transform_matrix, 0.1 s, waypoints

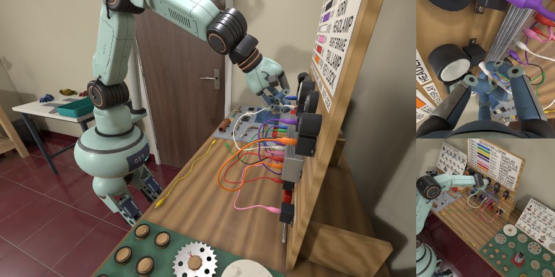R 661 -4 1127, 63 26 -73, -78 17 -60, 18, tips 0 28 102, 12 2 145, -11 1 144. Base. Camera 658 -554 1305, -35 80 -48, 92 38 -4
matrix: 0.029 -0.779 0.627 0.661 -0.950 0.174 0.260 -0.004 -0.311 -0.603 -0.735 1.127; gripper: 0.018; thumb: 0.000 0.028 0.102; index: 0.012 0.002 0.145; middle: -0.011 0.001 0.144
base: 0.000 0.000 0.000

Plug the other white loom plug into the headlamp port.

matrix: 0.029 -0.777 0.629 0.666 -0.963 0.148 0.227 -0.005 -0.269 -0.612 -0.744 1.126; gripper: 0.003; thumb: 0.000 0.029 0.103; index: -0.005 -0.001 0.136; middle: 0.006 -0.001 0.136
